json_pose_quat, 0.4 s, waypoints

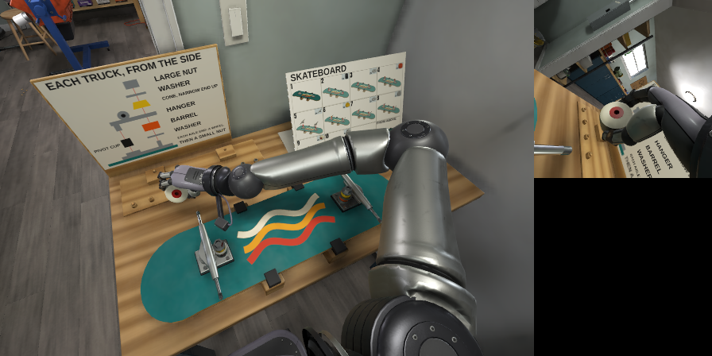R 511 21 159, 45 35 -82, 44 71 55, 48, tips 13 8 105, 20 68 105, 5 69 105, -8 36 47. Base. Head -25 52. Camera 119 -33 631, 56 -26 -79, -42 -91 0
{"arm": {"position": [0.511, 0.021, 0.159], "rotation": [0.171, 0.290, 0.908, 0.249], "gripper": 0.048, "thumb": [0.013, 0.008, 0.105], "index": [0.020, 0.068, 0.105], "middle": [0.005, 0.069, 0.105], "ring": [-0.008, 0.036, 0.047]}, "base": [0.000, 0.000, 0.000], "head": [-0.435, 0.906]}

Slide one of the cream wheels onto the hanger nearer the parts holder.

{"arm": {"position": [0.498, -0.005, 0.153], "rotation": [0.358, 0.142, 0.894, 0.230], "gripper": 0.033, "thumb": [0.014, 0.023, 0.103], "index": [0.020, 0.061, 0.105], "middle": [0.005, 0.062, 0.103], "ring": [-0.008, 0.036, 0.046]}}
